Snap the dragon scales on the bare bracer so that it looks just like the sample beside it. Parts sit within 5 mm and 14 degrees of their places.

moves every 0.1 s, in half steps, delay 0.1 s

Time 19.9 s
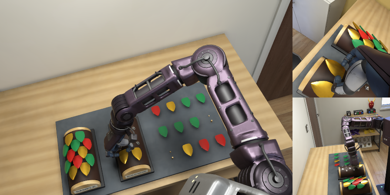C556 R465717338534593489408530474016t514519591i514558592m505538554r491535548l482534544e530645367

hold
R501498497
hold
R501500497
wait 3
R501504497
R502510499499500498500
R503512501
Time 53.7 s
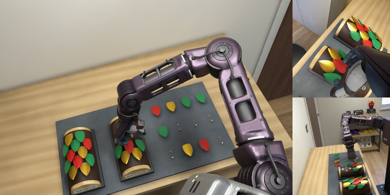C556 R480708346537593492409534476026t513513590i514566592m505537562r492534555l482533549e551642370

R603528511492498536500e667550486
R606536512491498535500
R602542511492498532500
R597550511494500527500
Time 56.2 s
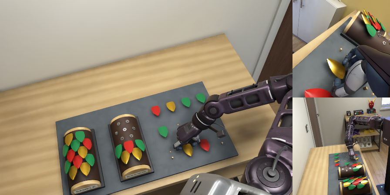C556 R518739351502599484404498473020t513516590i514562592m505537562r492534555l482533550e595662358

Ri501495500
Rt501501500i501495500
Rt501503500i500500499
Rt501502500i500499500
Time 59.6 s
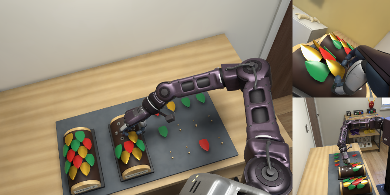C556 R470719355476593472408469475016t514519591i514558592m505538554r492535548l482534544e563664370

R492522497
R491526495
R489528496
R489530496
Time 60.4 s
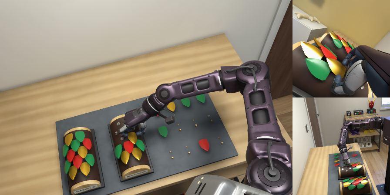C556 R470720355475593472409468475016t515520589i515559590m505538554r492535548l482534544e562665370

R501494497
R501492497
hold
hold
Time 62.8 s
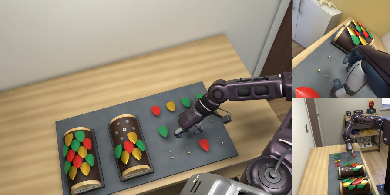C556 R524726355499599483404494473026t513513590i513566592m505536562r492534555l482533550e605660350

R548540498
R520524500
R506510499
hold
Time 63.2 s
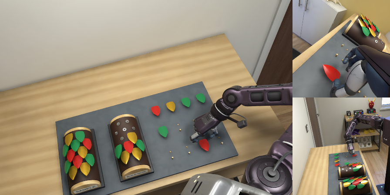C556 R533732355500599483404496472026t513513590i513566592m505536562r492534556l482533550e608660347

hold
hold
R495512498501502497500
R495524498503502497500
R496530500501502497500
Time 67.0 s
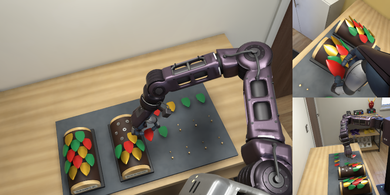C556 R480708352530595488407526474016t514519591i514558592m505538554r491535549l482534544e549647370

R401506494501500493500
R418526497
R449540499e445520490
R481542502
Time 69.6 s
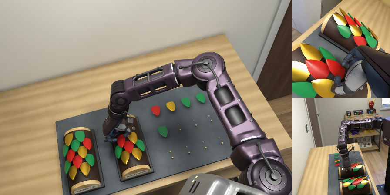C556 R461720353535593488408531476016t514519591i515557592m505538554r491536548l482534544e531653368

hold
Rt500502499i500498499
R499498498t501500500i500500499
Rt500498500i500502500
R498494496t500495500i500504500
R496484495t499493500i499508500m500499502r500500501l500500501
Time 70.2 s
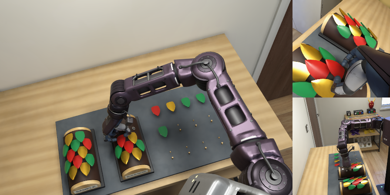C556 R461719353534593488408531476019t514517591i514559592m505538554r491536548l482534544e531653368

R492470497t499495500m500499504r500498503
R498452510501500502500t499498499m500499506r500498506l500499504e511470500
R510440526501500506500m500500505
R532450551499500512500m500500504l500500503
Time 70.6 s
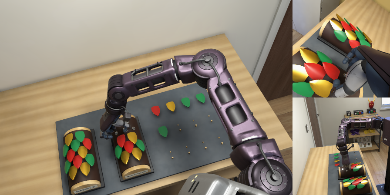C556 R461710355533594489407529476026t513513591i513566592m505536560r491534553l482534547e532648368

R553472570497498517500r500500502l500500501
R564496579496498520500m500500502l500500501
R567512580497498523500l500500501e583528509
R567528575497498523500r500500501
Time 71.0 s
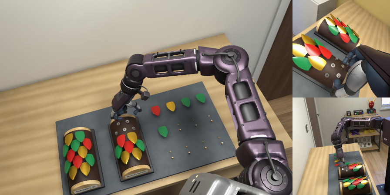C556 R472708371519597486405515474026t513513590i513566592m505536562r491533555l481534548e549652371

R566536573497498523500
R562548569496498521500l501500501
R557558564497498519500
R548570553499500513500
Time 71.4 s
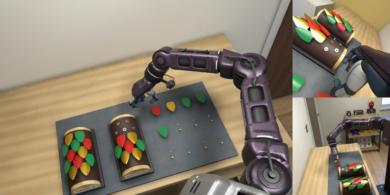C556 R485718386504599484404500472026t513513590i513566592m505536562r491533555l482534549e561662370

R538572540501500508500l500499501e505538498
R521566523
R509550509
R503530501
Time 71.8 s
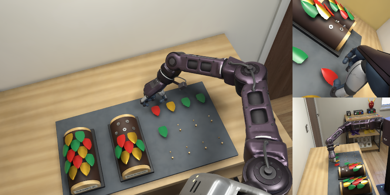C556 R490731392501599484404496472026t513513590i513566592m505536562r491533556l482533550e561669370

hold
hold
hold
hold
R499510498499500498500
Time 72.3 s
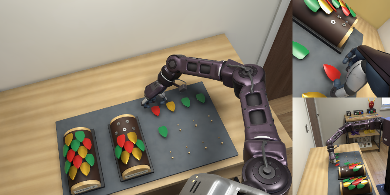C556 R490733392501599484404496472026t513513590i513566592m505536562r491533556l482533550e561670370

R500522500
R499530498501500497500
R499526498
R501516497
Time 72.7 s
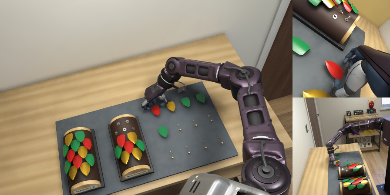C556 R490738392502599484404498472026t513513590i513566592m505536562r491533556l482533550e559672369

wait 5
R501498497
hold
hold
hold
Rt500504500i500495500
hold
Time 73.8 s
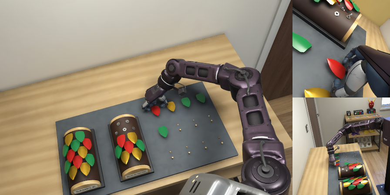C556 R491739392502599484404498472026t513513590i513566592m505536562r491533556l482533550e559673369

Ri501495500
Rt501502500i501495500
Ri501495500
Rt500502500i500495500
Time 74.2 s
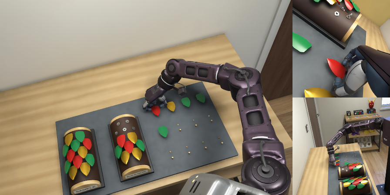C556 R491739392502599484404498472018t514517590i514559592m505536562r491533556l482533550e559673369

Rt500504500i499500500
Rt500504500
Rt500501500i500497499
Rt500502499i501493498m500500498r500500498l501500498
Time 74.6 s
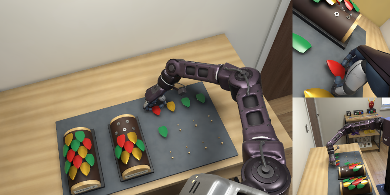C556 R491738392502599484404498472016t514519591i514559592m505536562r491533556l482533550e559673369

R498492496m500500497
R498478496t500503499r500500497
R496462486498502505500m500500497l501500498
R489450470494500516500m500500497r500500498
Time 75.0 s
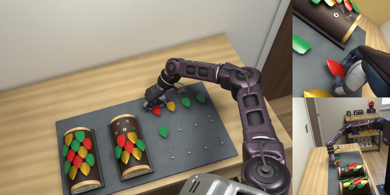C556 R490736392502599484404498473016t514519591i514558592m505537560r492533553l482533548e561671369

R484448459490500526500r500500498l500500498e539492494
R482452455488500532500e540502491
R481460454485500535500m500500497r500500498l500500498e537510490
R481468454486498537500e533518490
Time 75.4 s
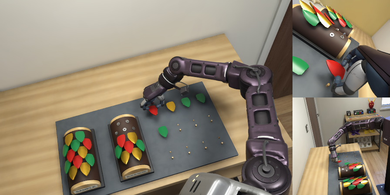C556 R487726384484596478406478474016t514519591i514558592m505537557r492533551l482533546e568671368

R480470454486498537500e529526487
R478472451486498537500e527542481
R473474444487500534500m500501499r500501499l500501499e522546481
R466478439489500529500e513548481
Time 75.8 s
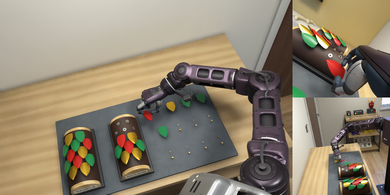C556 R481719374460586468415452476016t514519591i514558592m505537554r492533550l482533545e574678365

R464486444492500521500e502546484
R467504460e491538489
R476512476r500501499l500501499e487526495
hold
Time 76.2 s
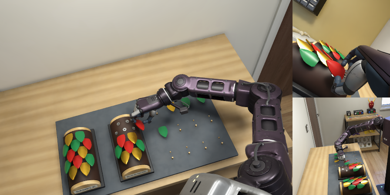C556 R474718364450579464422441479016t514519591i514558592m505538554r492534549l482534544e573685363

R497500497
hold
hold
R496506495498500501500
R495510494
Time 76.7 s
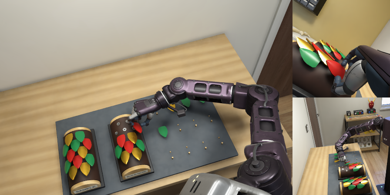C556 R474719364450579464422441479016t514519591i514558592m505538554r492535548l482535543e572686363

R493512494
R494510496
R491512495
R489514496
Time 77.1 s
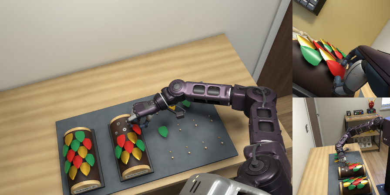C556 R472721363450579464422441479016t514519591i514558592m505538554r492535548l482535543e571688362

R487516495
R484522494
R481524493
R481526493
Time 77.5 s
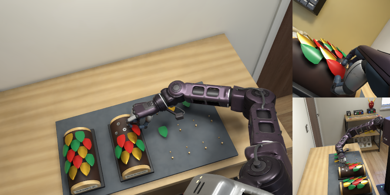C556 R472722363449578464423440479016t515519590i514559590m505538554r492535548l482535543e569689362

R481526493
R484522494
R489512496
R497504497
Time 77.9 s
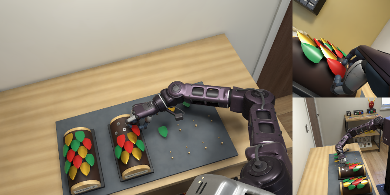C556 R472722363449578464423440479016t515519589i514559590m505538554r492535548l482535543e569689362

R501498497
R504494498
R503494497
hold
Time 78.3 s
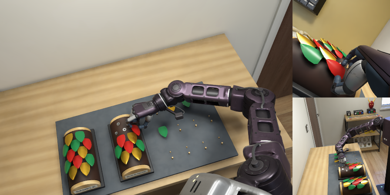C556 R472721363450579464422441479016t515519591i514558592m505538554r492535548l482535543e571688362

hold
R501498497t500503498i501496498r500501500
Rt500501499i500499499r500501500
Rt500499500i500501500r500499500
R504494498t500496500i500503500r500499500
R513484501502502499500t499494501i499505500
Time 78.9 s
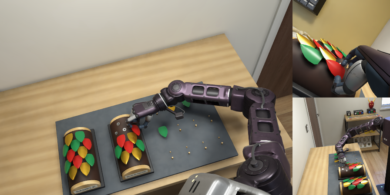C556 R472721363450579464422441479017t514519591i514558592m505538554r492535548l482535543e571688362

R524476505502502495500t499494500i499508500m500499504r500500503l500500501
R539480509506500484500t499497499m500499506l500498505
R551488510511500471500m500499506
R551498510514500463500i500501499m500500505r500500502l500499502
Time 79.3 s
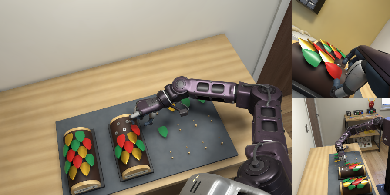C556 R479718365456583466418447478026t513513591i513566592m505536558r492534551l482534546e577681363

R545506508515500460500l500500501e517450508
R540516506513500461500r500500502l501500501e508460507
R538524507514500463500m500500501l501499502e503466507
R537536505514498463500r500500502l500500501e498480505
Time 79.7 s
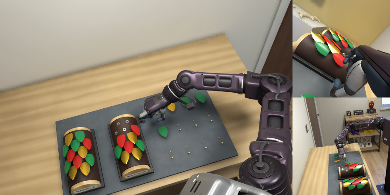C556 R489720367480595475407474474026t513513590i513566591m505537562r492534553l482533548e579672364

R536544506514500463500l500500501
R526552504509500476500r500500502l500500501
R516550502504500489500
R508534499
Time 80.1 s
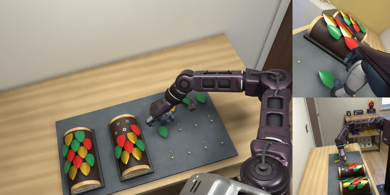C556 R496730369500599483404495473026t513513590i513566591m505536562r492534555l482533550e578672365

hold
hold
hold
hold
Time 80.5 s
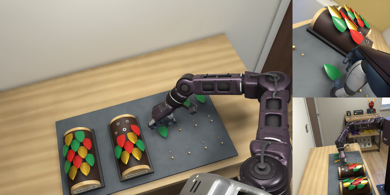C556 R497733369500599483404496473026t513513590i513566591m505536562r492534555l482532550e578673365

R497510499504500498500
R497522499505500496500
R497528499
R500526500
R500516500
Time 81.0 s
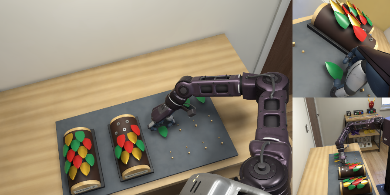C556 R497737369502599485404498473026t513513590i513566591m505536562r492534555l482532550e577675365

hold
hold
Rt500504500i500495500
hold
hold
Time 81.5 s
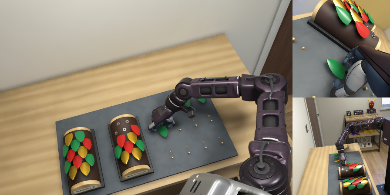C556 R497739369502599485404498473023t513514590i513564591m505536562r492534555l482532550e576675365

Rt501502500i501495500
Ri501495500
Rt500501500
Rt500503500i500496500
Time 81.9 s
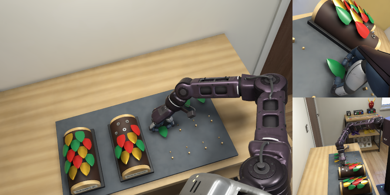C556 R497739369502599485404498473017t514517590i514558591m505536562r492534555l482532550e576675365

Rt500504500i499501500
Rt500501500i500499500
Rt500503499i501496499m500500499r500500499l500501499
Ri501494498m500500497r500500497l501500498
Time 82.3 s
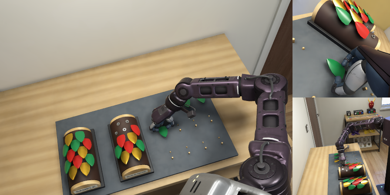C556 R497738369502599485404498473016t514519591i514558592m505536562r492534555l482532550e576675365

R499488498t500504499
R498474496m500500497l501500498
R496452495m500500497r499500498l500500498
R489436496499500498500r499500498l500500498
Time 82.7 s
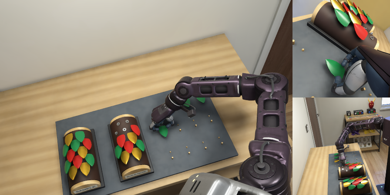C556 R496735369502599485404498473016t514519591i514557592m505537559r492534553l483533548e577673365

R475422494497498497500m500500497r500500498l500500498
R459416488e473472514
R440420483497500497500m500500498r500500498l500501498e454472519
R425432479497500497500
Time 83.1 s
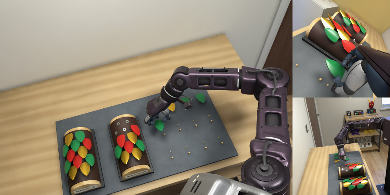C556 R491719368504599484404499472016t514519591i514558592m505537556r492534550l482533545e572668368

R412454476495500498500
R407472474495500498500
R412494474m500501499r500501499l500501499
R424510477
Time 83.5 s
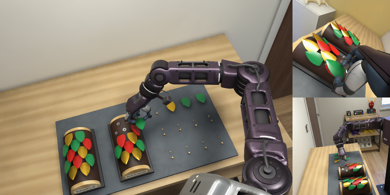C556 R473711363506598480404500472016t514519591i514558592m505537555r492534549l482534544e555667370

R450522485
R476526491
R493520494
hold
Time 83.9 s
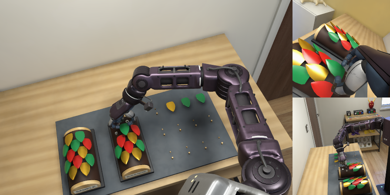C556 R464715361506598480404500472016t514519591i514558592m505538554r492535548l482535543e548670370

hold
hold
R497502499
R498508501
R498510501
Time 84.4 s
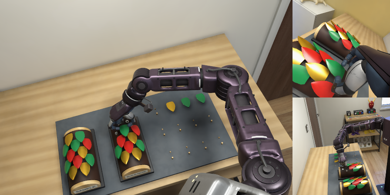C556 R463716361506598480404500472016t514519591i514558592m505538554r492535548l482535543e548670370

R499512498
R500514496e498498501
R501516497e498500501
R499518498
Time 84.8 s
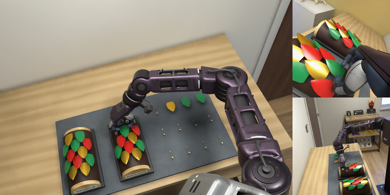C556 R463719361505598480404500472016t514519591i514558591m505538554r492535548l482535543e548670370

R499526498501500497500
R499530498
R499532498
hold
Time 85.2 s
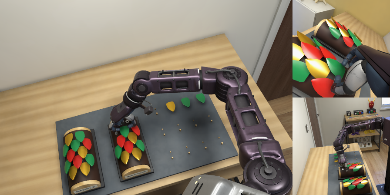C556 R464720361505598481404500473016t515519590i515558590m505538554r492535548l482535543e547671370

R499528498
R498516496
R498506496
R498498496
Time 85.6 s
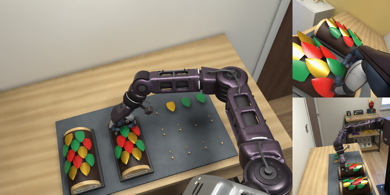C556 R464719361506598481404500473016t515519590i514558590m505538554r492535548l482535543e547671370

R498492496
R498492496
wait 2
R501496497t500502499i500498499
Rt500500499i500500499
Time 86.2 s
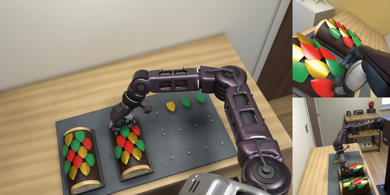C556 R463719361506598480404501472016t514519591i514557592m505538554r492535548l482535543e548670370

Rt500498500i500502500
R501492497t500495500i500504500
R502482499t499493500i499508500m500500502r500500502l500500501
R511470504t499495500m500499505r500498503l500499503
R538468520t499498499m500499506r500499505
